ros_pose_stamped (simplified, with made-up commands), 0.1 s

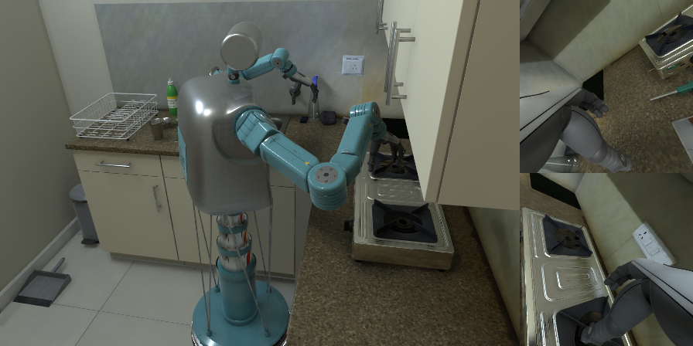R 440 -324 1121, 0 -1 -100, 99 13 0, 79, tips 15 0 125, 21 94 125, 4 94 125. L 442 318 1121, 0 0 -100, -99 14 0, 80, tips 15 1 125, 21 -94 125, 4 -94 125. Base. Camera -265 -1302 1762, 25 83 -50, 95 -31 -4
right_pose: {position: {x: 0.4395, y: -0.3239, z: 1.1215}, orientation: {x: 0.658, y: 0.753, z: -0.002, w: 0.002}}
right_gripper: {position: 0.0794}
right_thumb: {thumb_x: 0.0151, thumb_y: 0.0001, thumb_z: 0.1248}
right_index: {index_x: 0.0214, index_y: 0.0944, index_z: 0.1251}
right_middle: {middle_x: 0.0041, middle_y: 0.0944, middle_z: 0.1251}
left_pose: {position: {x: 0.4416, y: 0.3183, z: 1.1214}, orientation: {x: -0.654, y: 0.756, z: 0.001, w: 0.002}}
left_gripper: {position: 0.0801}
left_thumb: {thumb_x: 0.0151, thumb_y: 0.0009, thumb_z: 0.1248}
left_index: {index_x: 0.0212, index_y: -0.0941, index_z: 0.1253}
left_middle: {middle_x: 0.0042, middle_y: -0.0941, middle_z: 0.1254}
base: {forward: 0.0000, left: 0.0000, turn_left: 0.000}

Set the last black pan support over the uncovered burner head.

finished: true
